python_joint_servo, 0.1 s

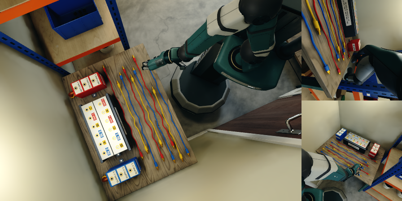R joints 65 21 144 -41 -45, 240 -425 103, -21 -57 -80, 85 -51 14, 11, tips 17 29 106, 17 65 107, 6 44 74. Torso joints 657. Base. Camera 522 -269 1032, -11 -6 -99, -42 91 -1
arm.servo_j([1.142, 0.366, 2.509, -0.720, -0.782])
arm.gripper.move(0.011)
arm.move_thumb(0.017, 0.029, 0.106)
arm.move_index(0.017, 0.065, 0.107)
arm.move_middle(0.006, 0.044, 0.074)
torso.move(0.657)
base.move(0.000, 0.000, 0.000)

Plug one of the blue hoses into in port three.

arm.servo_j([1.157, 0.499, 2.499, -0.853, -0.844])
arm.gripper.move(0.010)
arm.move_middle(0.006, 0.044, 0.075)
